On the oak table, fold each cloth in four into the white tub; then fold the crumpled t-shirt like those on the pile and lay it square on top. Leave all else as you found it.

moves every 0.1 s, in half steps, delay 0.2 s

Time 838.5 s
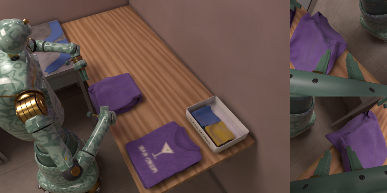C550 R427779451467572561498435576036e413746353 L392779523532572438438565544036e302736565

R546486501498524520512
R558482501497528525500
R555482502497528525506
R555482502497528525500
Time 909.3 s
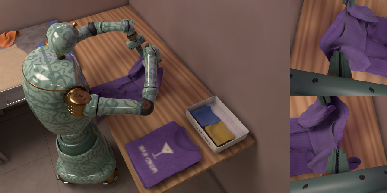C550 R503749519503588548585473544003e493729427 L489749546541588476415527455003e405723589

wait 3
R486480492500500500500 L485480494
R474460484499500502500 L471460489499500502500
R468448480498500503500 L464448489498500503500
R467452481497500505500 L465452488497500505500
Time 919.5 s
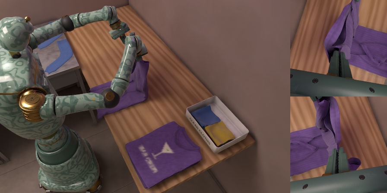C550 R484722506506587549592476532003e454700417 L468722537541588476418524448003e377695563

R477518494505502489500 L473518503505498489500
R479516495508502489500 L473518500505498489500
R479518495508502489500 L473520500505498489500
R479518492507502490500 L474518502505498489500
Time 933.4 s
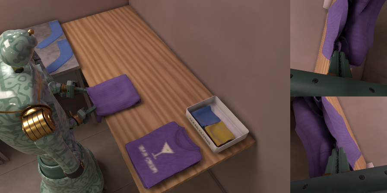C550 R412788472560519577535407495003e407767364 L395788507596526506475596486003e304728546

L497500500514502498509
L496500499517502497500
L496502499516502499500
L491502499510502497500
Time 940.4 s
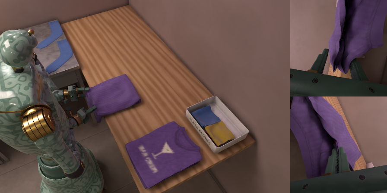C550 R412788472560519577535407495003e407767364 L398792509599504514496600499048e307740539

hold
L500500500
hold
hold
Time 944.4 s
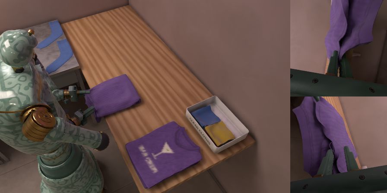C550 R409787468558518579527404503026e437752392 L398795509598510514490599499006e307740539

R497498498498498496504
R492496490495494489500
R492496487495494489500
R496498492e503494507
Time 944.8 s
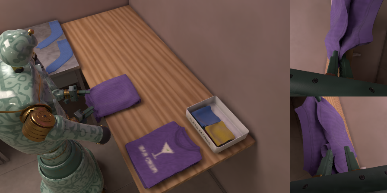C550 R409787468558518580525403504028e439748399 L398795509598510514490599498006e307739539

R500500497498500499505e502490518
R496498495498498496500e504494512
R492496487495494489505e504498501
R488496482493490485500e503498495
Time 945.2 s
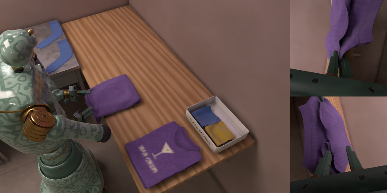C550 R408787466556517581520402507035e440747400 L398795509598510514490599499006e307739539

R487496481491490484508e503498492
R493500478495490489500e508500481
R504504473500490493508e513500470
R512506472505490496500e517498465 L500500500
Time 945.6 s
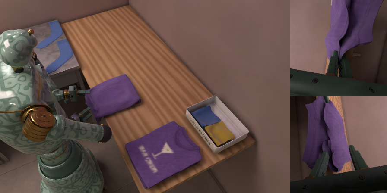C550 R406786463553516583510401512048e441746400 L398794509598510514490599499006e307739539

R513506470504490498509e517496465
R511508471504490498500e515494464
R511508471504490498511e512494465
R514510473504490498500e514494466
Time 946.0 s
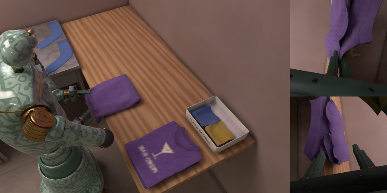C550 R408787456547513587506401511065e444746393 L398795509598510514490599499006e307740539

R519510479505490496512e514494466
R523512484507490497500e512492465
R523512484507490497512e511492464
R521514483505492496500e510492465
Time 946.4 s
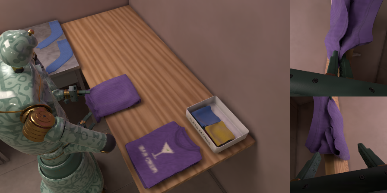C550 R411789451541508591503400508088e447745386 L398795509598510514490599499006e307740539

R521514483504492498500e507494469
R515510489503492500500e506494477
R508504496
R501500498
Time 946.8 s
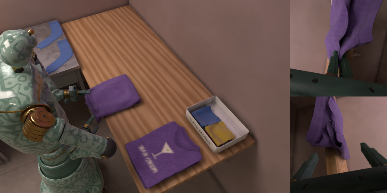C550 R416792448535504594502400504100e449743378 L398795509598510514490599499006e307739539

hold
R500498500501500498503
R508500506
R519504511503502500500e500500490
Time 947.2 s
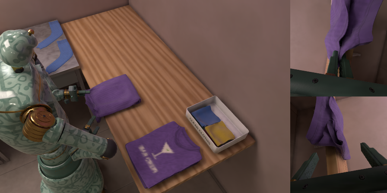C550 R416792448534504594501400504100e449743377 L398795509598510514490599499006e307739539

R524506514e498502482
R527506514503500500505e498502482
R527506514e499500484
R526506516503500500500e496502485
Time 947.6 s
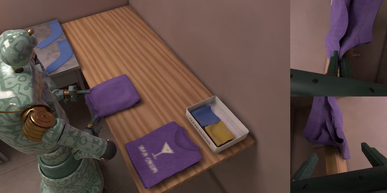C550 R420793450535502594501400502108e449743375 L398795509598510514490599499006e307739539

R521506519e495506489
R513502526e493508495
R508500530e492508497
R505500531e490508500
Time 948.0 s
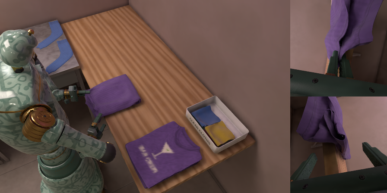C550 R425795454535500594500400500108e448743373 L398795509598510514490599499006e307739539

R505500531e492510501
R505500531e492510501
R500500527e491510506
R494498523
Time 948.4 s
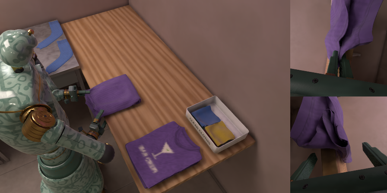C550 R426795461535500594500400500108e447745372 L398795509598510514490599499006e307739539

R488498521
R488500521
R488500521
R488500521
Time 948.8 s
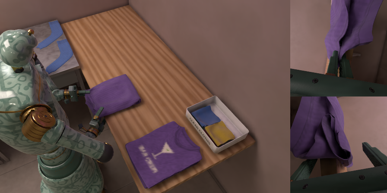C550 R425795466534500594500400500108e445747374 L398795509598510514490599499006e307739539

R487498515
R485498507500500500496
R486498500
R487498498500500500497
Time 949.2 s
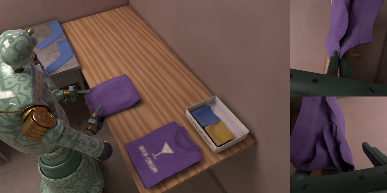C550 R422795470534500594500400500107e443749378 L398795509598510514490599499006e307739539

R487496498
R488496496500500500497
R489494495
R491494496
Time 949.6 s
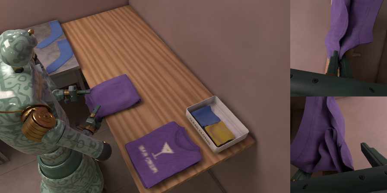C550 R420794470534500594500400500098e442750378 L398795509598510514490599499006e307739539

R492496497
hold
hold
hold
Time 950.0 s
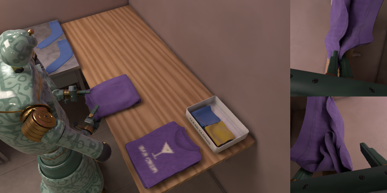C550 R418793469534500594500400500098e442750377 L398795509598510514490599499006e307739539

hold
R501496498498500499490
R500492497497500500480
R500490497496500502500
R500490497496500502487
R500490497496500502500
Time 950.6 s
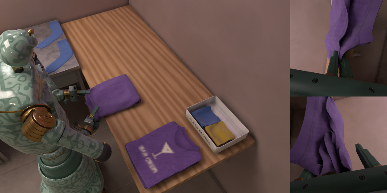C550 R418793469534501594500400501078e442750376 L398795509598510514490599499006e307739539

R500492497494502501487
R501492496494502501500
R502492497496502502500
hold
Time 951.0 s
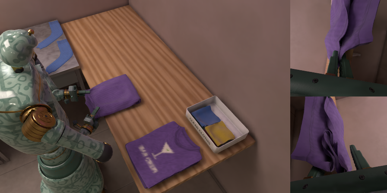C550 R418791468535504594502400504053e444748375 L398795509598510514490599499006e307739539

R500498500
hold
hold
hold
hold
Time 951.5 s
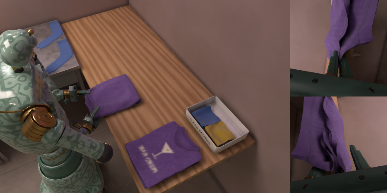C550 R418790468536507593503400506052e444748375 L398795509598510514490599499006e307739539

hold
R500504500498500499487e503498507
R500508500497500500475
R502510501
R502510501499500502490
R502510501497500500490
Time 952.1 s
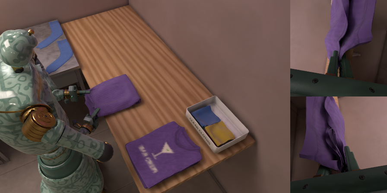C550 R418791468536508593503400507027e445748375 L398795509598510514490599499006e307739539

R502512501496500502491
R502510501497500500491
R500506500
hold
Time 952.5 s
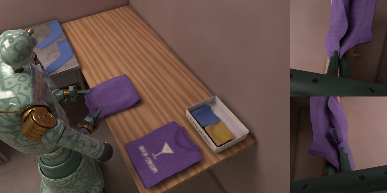C550 R419793468535510593504400509009e444748376 L398795509598510514490599499006e307739539

hold
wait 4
R502492501497500505500 L502492501499500504500
R503486502496500509500 L503484502496500509500
R503484502496500509500 L503480502495500511500
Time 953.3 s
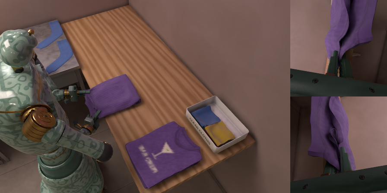C550 R419794468535510593503401510009e444748376 L398795509598510514490599499006e307739539

R504484501496500509500 L502480501496500509500
R504482501495500511500 L503480502496500509500
R505480503495500511500 L505480503495500511500
R508474506494500513500e520478499 L508474506494500513500
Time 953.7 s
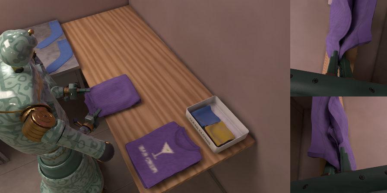C550 R419791469535516592510401513009e446746375 L398791509598517514483598496006e306735542

R513468506493500517500e527470500 L513468506491500516500
R517464507492500519500e528466498 L515464506492500519500
R517464507492500519500e525466496 L515464506492500519500
R517464507493500517500e524464497 L516462509492500519500
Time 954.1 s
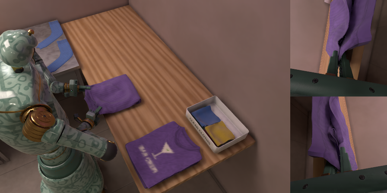C550 R421786470533523592520404517009e451741374 L400786511595527513474596491006e305730545

R514464508492500519500 L516462509492500519500
R516464509490500518500 L515462506490500518500
R516462509490500518500 L515462506490500518500
R520462509492500519500 L520462509491500520500
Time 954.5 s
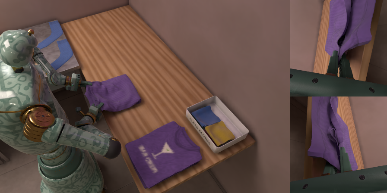C550 R425779471529533590533408523009e456733373 L404778512591540511461591485005e306723550

R525460510491500520500 L524462512490500522500
R526460511491500520500e528438505 L525460513490500522500
R525458513491500520500 L524460512491500520500
R525460513491500520500 L524460512491500520500
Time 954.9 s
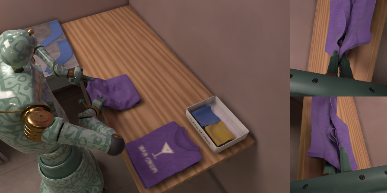C550 R429771473524543587545416529008e461724373 L408770514584553508449583479005e309716553

R525458513491498520500 L524458512490500522500
R525458510491498520500 L525458510490498522500
R525458510490500522500 L525460510490498522500
R524458512490500522500 L523460509490500522500
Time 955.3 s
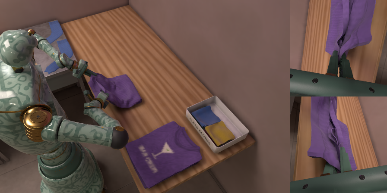C550 R434763476516552584556425535008e466711374 L413762517575566503437573474005e314712556

R525458513491500520500 L524458512490500522500
R526460511490498518500 L526462511489500519500
R528462512490498518500e500416510 L526464511490498518500
R529462515492498519500e495414518 L528464512490498518500
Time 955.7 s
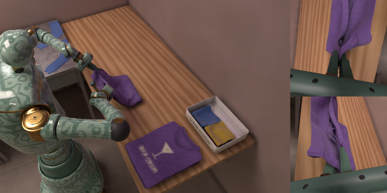C550 R440754478507560580567438540008e468696374 L419753519564576499427561469005e322709559

R529464515493498517500 L528464512492498519500e550482506
R530462513491498516500 L530464513492500519500
R525462513490498518500 L528464512492500519500
R522464513490498518500 L528464512490498518500
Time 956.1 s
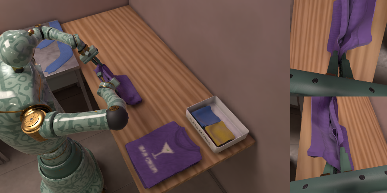C550 R446747481498565576574450545008e467679377 L425745522554584494421549464005e332706560

R526462516494500515500 L528464512491498516500
R527462514496500512500e433402568 L524468512494498513500
R523470509495500511500e464454531 L519474508495498511500
R517480504493498510500e491490506 L515478506496500509500
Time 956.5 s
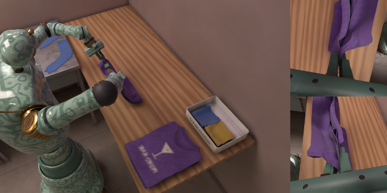C550 R451740484490568572578461548008e457653390 L431739524544589489416537461005e343703560

R518480503493500510500e496496502 L518478505496500509500
R518474505494500513500e494494505 L518474505495498511500
R520470507494500513500e494494508 L520470507494498513500
R523470506494498513500e497498508 L520468507494498513500
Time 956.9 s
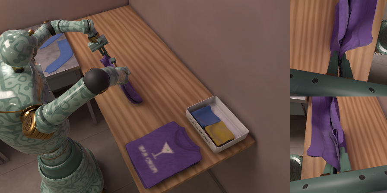C550 R457734486484570569581469550008e453648394 L435733527537592485413528459005e349700559

R523470506494498513500e500502507 L523468506494500513500
R523470506494498513500e500504510 L523470506494500513500
R521468508494498513500e499504512 L521470508494498513500
R521468508494500513500e502508511 L520468507494498513500
